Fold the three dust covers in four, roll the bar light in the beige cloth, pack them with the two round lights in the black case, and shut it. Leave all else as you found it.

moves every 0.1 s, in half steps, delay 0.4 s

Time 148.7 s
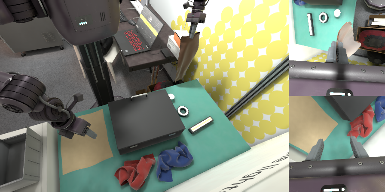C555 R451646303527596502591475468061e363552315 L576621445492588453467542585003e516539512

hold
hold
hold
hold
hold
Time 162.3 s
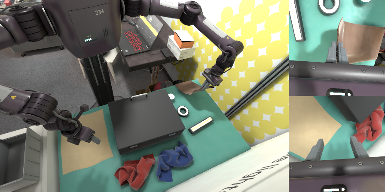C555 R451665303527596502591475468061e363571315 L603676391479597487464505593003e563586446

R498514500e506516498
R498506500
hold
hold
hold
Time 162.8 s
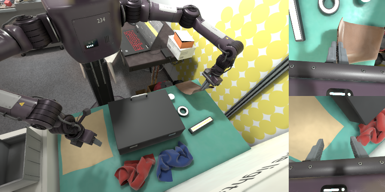C555 R451673303527596502591475468061e363579315 L603676391479597487464505593003e564591448

hold
L498502496
L500508494
L500512490e497500476
L501516488e499498470
L503516486498500498500e499504472
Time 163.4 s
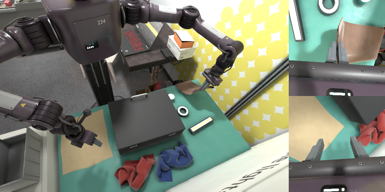C555 R451673303527596502591475468061e363580315 L603676392479597487464505593003e564592448

L503516486e501506470
L501516488e501504468
L501516488e499506466
L501516486e496506464
L501518486e496508460
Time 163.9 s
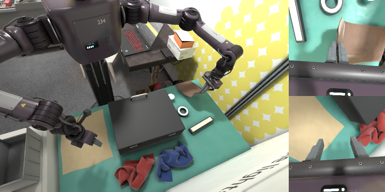C555 R451673303527596502591475468061e363579315 L604680388479597487464505593003e564592443

L503516486e496510458
L501516486e494510458
L501516488500500500500e490512450
L501516488502500500500e485516439
L501518488504500502500e479520429
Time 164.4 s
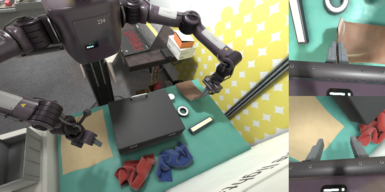C555 R451674303527596502591475468061e363579315 L606685384480597486464505593003e563593436

L501518488504500502500e473528427
L503514488504498500500
L501514488e467538441
L500508490502500500500e476528461
L498504494502502500500
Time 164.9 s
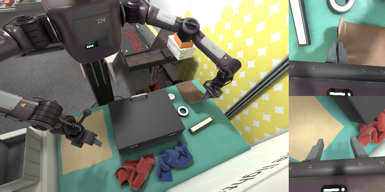C555 R451674303527596502591475468061e363579315 L607691380478597488464503593003e560597423

L496502500
hold
hold
hold
L494498502
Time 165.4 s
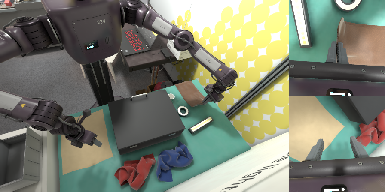C555 R451673303527596502591475468061e363579315 L609694376478597491464500593003e553603411

hold
hold
hold
hold
hold
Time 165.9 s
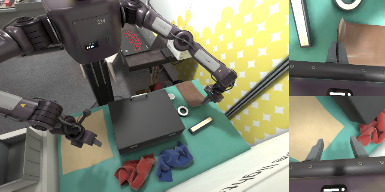C555 R451673303527596502591475468061e363579315 L609695376478597491464500593003e553603411

hold
hold
hold
hold
hold
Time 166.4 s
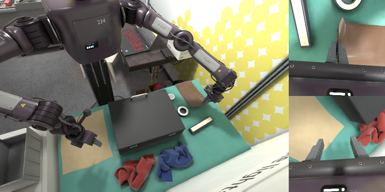C555 R451673303527596502591475468061e363579315 L609695376478597491464500593003e553603411

hold
hold
L496498500
L496498496e498498502
L498498492498500498500e502494502
L500498490496500498500e500500498
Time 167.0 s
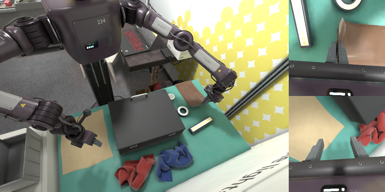C555 R451673303527596502591475468061e363579315 L609695376478597491464500593003e553603411

L500500490e496506494
L501500488496500498500e492512492
L501498488
L500500490496500498500
L498500492
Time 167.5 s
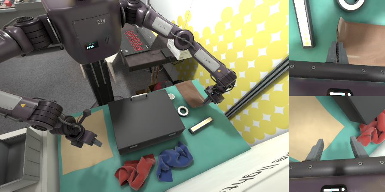C555 R451673303527596502591475468061e363579315 L610695374478597490464502593003e554603411

L498498494e500500498
hold
hold
hold
hold
